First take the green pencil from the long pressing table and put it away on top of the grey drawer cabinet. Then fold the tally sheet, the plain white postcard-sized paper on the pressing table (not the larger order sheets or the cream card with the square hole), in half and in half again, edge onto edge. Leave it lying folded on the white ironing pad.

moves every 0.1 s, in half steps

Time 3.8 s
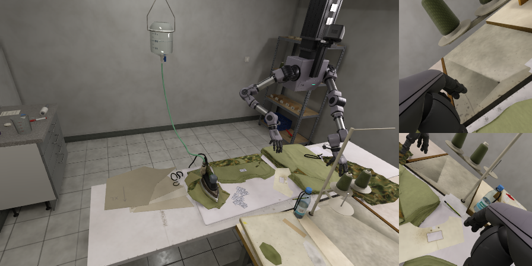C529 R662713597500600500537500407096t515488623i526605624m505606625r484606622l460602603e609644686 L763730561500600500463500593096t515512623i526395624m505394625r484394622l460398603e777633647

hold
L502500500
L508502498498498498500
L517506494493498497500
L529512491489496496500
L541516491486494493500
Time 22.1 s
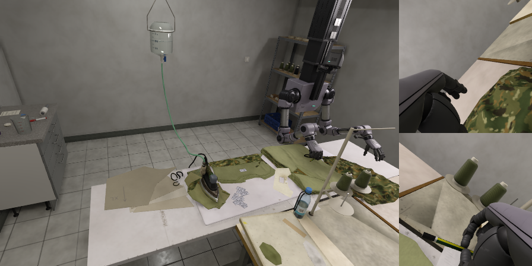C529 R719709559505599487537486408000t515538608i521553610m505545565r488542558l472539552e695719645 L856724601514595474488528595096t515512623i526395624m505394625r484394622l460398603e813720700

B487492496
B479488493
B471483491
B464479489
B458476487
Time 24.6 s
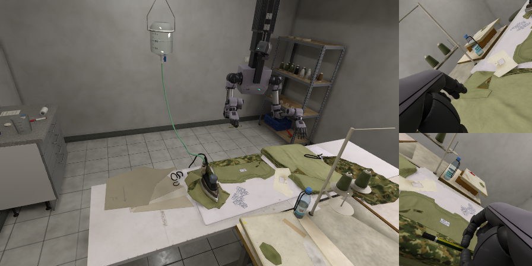C529 R592709659502599486513486402000t515538608i521553610m505545565r488542558l472539552e590719749 L735724667507595471511528595096t515512623i526395624m505394625r484394622l460398603e718720773

B499497497
B498492493
B497484488
B495477482
B494470476
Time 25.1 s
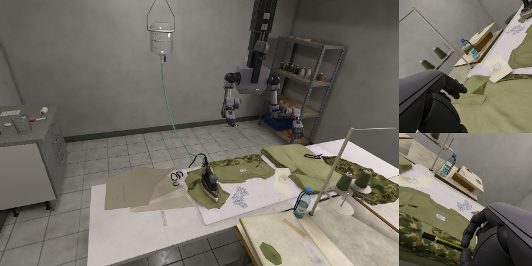C529 R582709662501599486510486401000t515538608i521553610m505545565r488542558l472539552e583719751 L726724664506595471514528595096t515512623i526395624m505394625r484394622l460398603e712720772

B492465471
B490459467
B489454463
B488449459
B487444454
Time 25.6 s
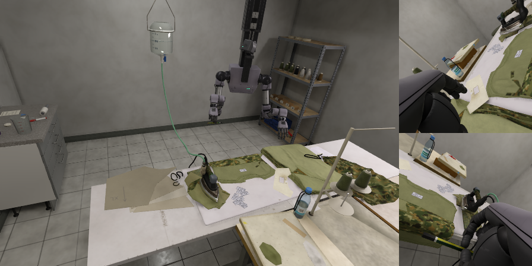C529 R544709673500599486498486401000t515538608i521553610m505545565r488542558l472539552e556719762 L687724658503595470526528592096t515512623i526395624m505394625r484394622l460398603e686720766

B486441450
B484436447
B483434446
B482430443
B482429441
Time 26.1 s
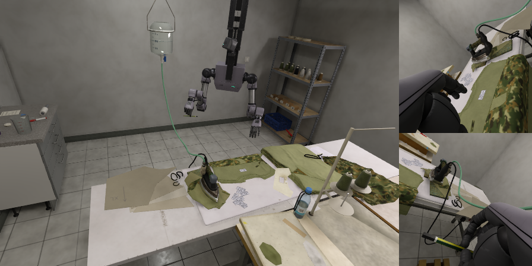C529 R489709700497599487479486403000t515538608i521553610m505545565r488542558l472539552e518719784 L626724658497595470543528586096t515512623i526395624m505394625r484394622l460398603e647720764

B482427439
B482426439
B482427440
B481426439
B481427439
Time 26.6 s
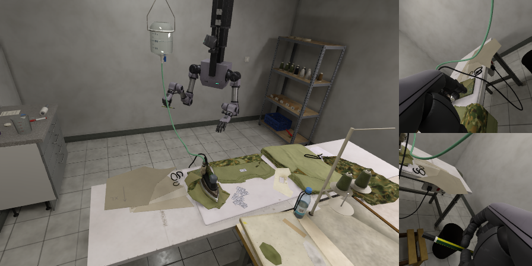C529 R434709742494599487458486410000t515538608i521553610m505545565r488542558l472539552e480719818 L558724671491595472561528574096t515512623i526395624m505394625r484394622l460398603e602720770

B481427440
B482430442
B484433445
B485436447
B485439450
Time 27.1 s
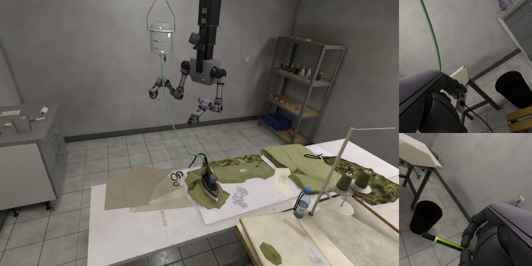C529 R391709793492599489441486421000t515538608i521553610m505545565r488542558l472539552e452719858 L499724697485595474575528560096t515512623i526395624m505394625r484394622l460398603e561720786

B486444454
B488449458
B490454462
B491460467
B492465472
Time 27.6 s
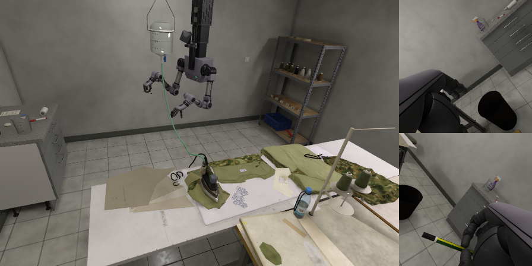C529 R367709834490599490430486430000t515538608i521553610m505545565r488542558l472539552e438719889 L459724724481595477583528548096t515512623i526395624m505394625r484394622l460398603e535720802

B493471476
B495477481
B497484486
B498490492
B500496497
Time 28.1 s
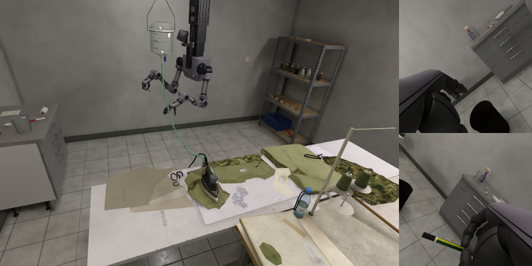C529 R359709853490599491425486435000t515538608i521553610m505545565r488542558l472539552e433719903 L444724737480595478586528543096t515512623i526395624m505394625r484394622l460398603e524720810

B503499501
B508498502
B513496503
B517493503
B522491504
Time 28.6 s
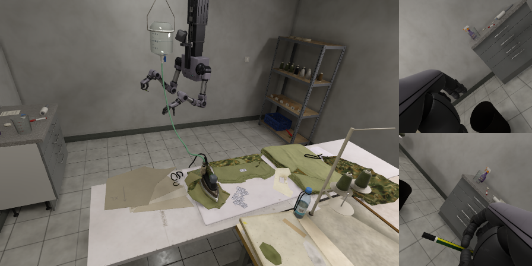C529 R355709850490599491426486434000t515538608i521553610m505545565r488542558l472539552e428719900 L441724734480595478585528544096t515512623i526395624m505394625r484394622l460398603e520720808

B527490506
B531489507
B535487508
B539486508
B544484509
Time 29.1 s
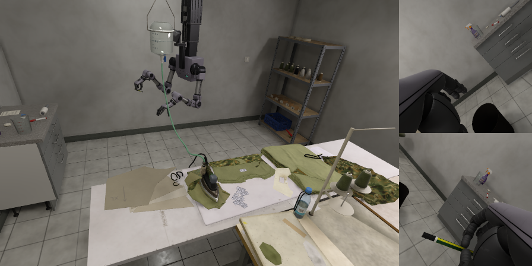C529 R342709841490599491427486433000t515538608i521553610m505545565r488542558l472539552e411719892 L430724728480595477584528546096t515512623i526395624m505394625r484394622l460398603e505720802

B548483510
B551482511
B555481511
B558479512
B561478513
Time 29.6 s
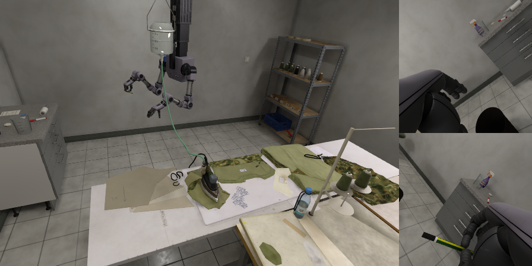C529 R315709823490599491430486430000t515538608i521553610m505545565r488542558l472539552e384719878 L408724713481595477582528549096t515512623i526395624m505394625r484394622l460398603e482720791

B564477514
B566477514
B568476514
B569476514
B571475515
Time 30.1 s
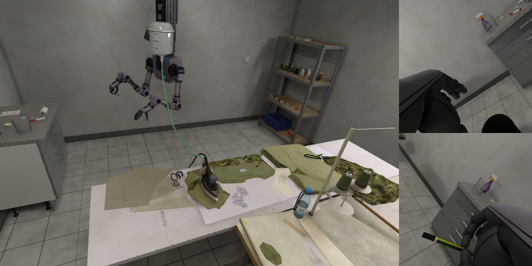C529 R284709799491599490434486426000t515538608i521553610m505545565r488542558l472539552e350719858 L382724695483595476580528553096t515512623i526395624m505394625r484394622l460398603e452720776

B571475515
B573474515
B575474516
B574474516
B575474516
